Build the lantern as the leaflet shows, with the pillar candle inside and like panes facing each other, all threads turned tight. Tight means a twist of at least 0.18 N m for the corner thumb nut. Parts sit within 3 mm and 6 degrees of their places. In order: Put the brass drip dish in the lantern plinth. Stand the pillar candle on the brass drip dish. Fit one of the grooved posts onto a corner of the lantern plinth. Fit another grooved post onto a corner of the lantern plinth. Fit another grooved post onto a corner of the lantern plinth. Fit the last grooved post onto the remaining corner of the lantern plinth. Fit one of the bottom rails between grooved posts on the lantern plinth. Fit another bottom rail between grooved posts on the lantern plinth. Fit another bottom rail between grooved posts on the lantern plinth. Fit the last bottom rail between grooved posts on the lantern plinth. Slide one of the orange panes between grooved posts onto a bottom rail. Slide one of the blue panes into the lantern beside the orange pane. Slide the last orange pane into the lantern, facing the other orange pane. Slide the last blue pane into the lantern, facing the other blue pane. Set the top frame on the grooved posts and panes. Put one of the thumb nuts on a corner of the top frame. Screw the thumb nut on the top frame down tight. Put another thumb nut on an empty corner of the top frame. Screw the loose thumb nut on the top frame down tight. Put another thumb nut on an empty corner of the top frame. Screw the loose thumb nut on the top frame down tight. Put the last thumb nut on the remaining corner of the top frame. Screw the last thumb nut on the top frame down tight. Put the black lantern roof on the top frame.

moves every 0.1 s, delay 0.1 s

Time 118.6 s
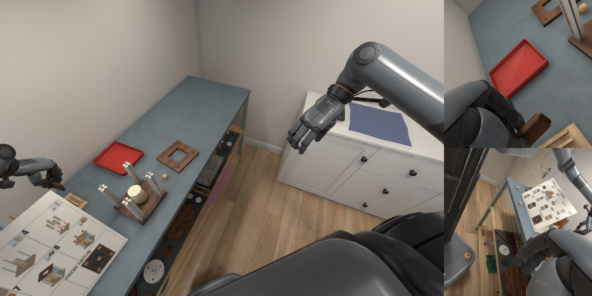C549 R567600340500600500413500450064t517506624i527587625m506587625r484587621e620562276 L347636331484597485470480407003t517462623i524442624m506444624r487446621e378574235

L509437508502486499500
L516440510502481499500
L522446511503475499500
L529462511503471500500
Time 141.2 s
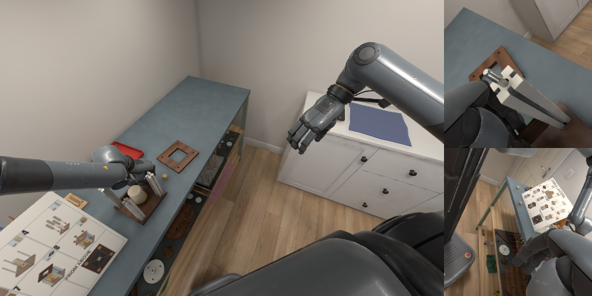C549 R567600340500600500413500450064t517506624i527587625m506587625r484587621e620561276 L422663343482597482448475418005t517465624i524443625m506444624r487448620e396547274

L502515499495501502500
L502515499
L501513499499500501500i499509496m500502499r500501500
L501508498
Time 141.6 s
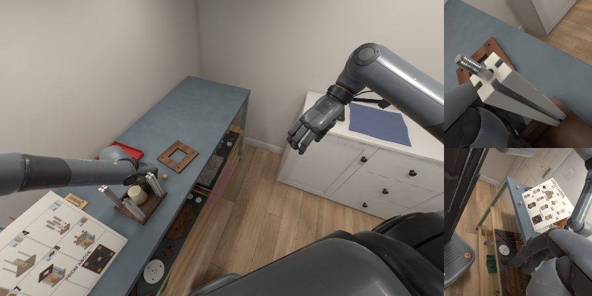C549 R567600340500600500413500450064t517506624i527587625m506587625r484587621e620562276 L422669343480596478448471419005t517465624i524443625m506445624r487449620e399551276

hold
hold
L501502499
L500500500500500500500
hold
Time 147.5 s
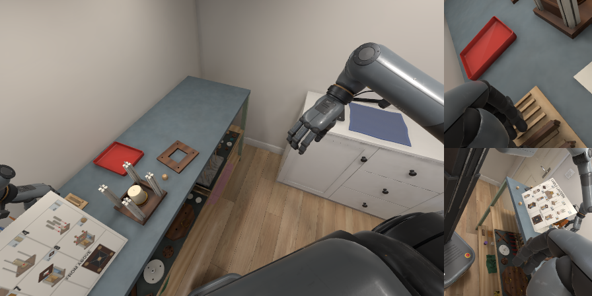C549 R567600340500600500413500450064t517506624i527587625m506587625r484587621e620562276 L339661314480595478463471412017t517471623i525437624m506437624r486436621e378556247

L501500500e503494510
Le503495510
L500500500
hold
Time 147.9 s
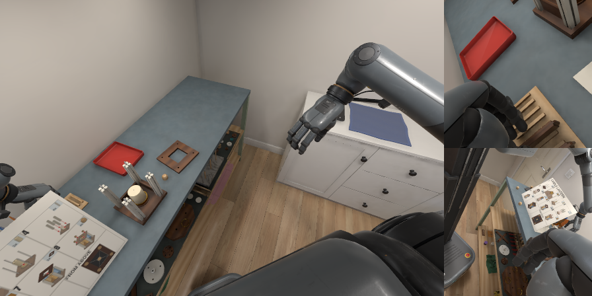C549 R567600340500600500413500450064t517506624i527587625m506587625r484587621e620562276 L339661314480595478463472412017t517471623i525437624m506437624r486436621e379554250

hold
hold
hold
L500508500501500500500
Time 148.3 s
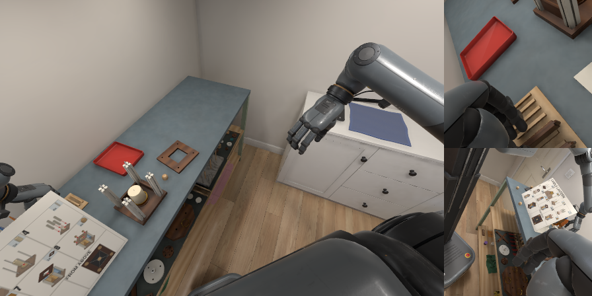C549 R567600340500600500413500450064t517506624i527587625m506587625r484587621e620562276 L339661314480595478463472412017t517471623i525437624m506437624r486436621e380553250

L500515500
L500519500
L500520501501499500500
L500517500
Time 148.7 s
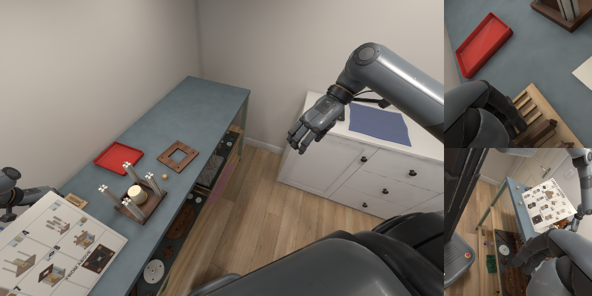C549 R567600340500600500413500450064t517506624i527587625m506587625r484587621e620562276 L339667314480596479463472411017t517471623i525437624m506437624r486436621e380558251

L500512500
L500506500
hold
hold
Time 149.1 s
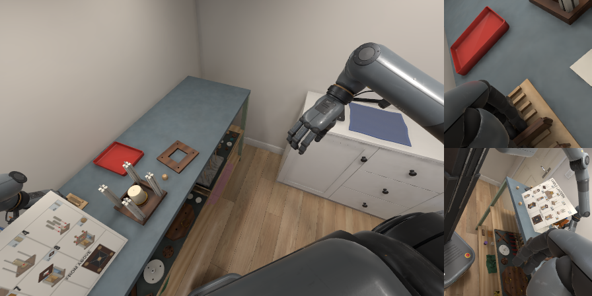C549 R567600340500600500413500450064t517506624i527587625m506587625r484587621e620562276 L339672314480596479464473411017t517471623i525437624m506437624r486436621e382564252

L500500500t499498500i500502500m500502500r500503500
Lt499496500i500504500m500504500r500505500
Lr500505500
Lt500496500i500504500m500504500r500505500
Lt500496500i500504500m500504500r500505500
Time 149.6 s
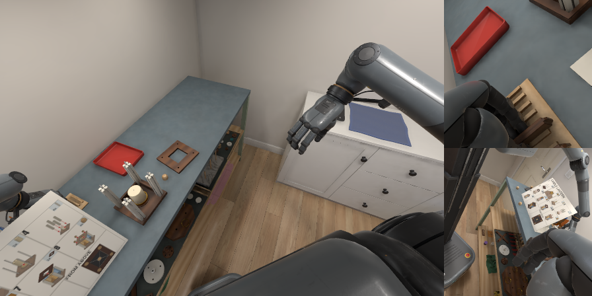C549 R567600340500600500413500450064t517506624i527587625m506587625r484587621e620562276 L339672314480596479464473411010t517467623i525441624m506441624r486442621e382564252

Li500504500m500504500r500505500
Lt500501500i500501500m500499500
Lt501496498i500502499m500500499r500502499
Lt501491497i500503498m500501499r500502499
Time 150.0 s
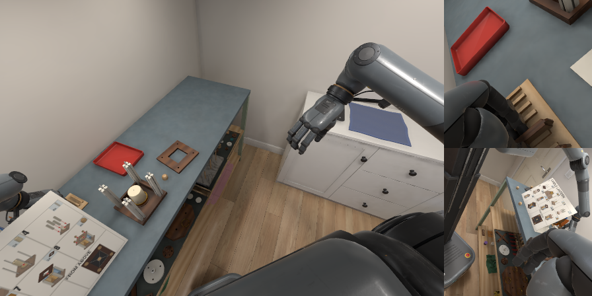C549 R567600340500600500413500450064t517506624i527587625m506587625r484587621e620562276 L339672314480596479464473411009t517467624i524442625m506442624r487445621e382564252

Lt501488497i500505498m500503499
Lt501490497
hold
hold
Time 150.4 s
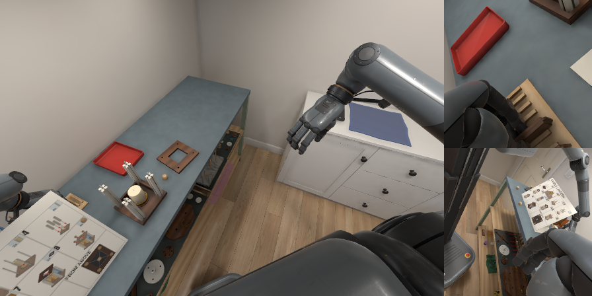C549 R567600340500600500413500450064t517506624i527587625m506587625r484587621e620562276 L339672314480596479463473411006t517465623i524442624m506442624r487445621e382564252

hold
L500491500
L500483500
L499482500500500500500
L500485500
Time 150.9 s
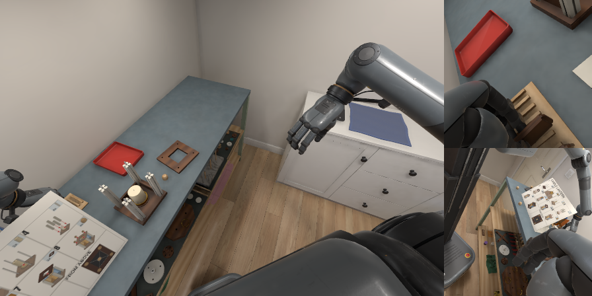C549 R567600340500600500413500450064t517506624i527587625m506587625r484587621e620562276 L339667314480596479463473411005t517464623i524442624m506443624r487445621e381560251

L500491500
hold
hold
L505494506501506499500t501490497i499508497m500503498r500503499
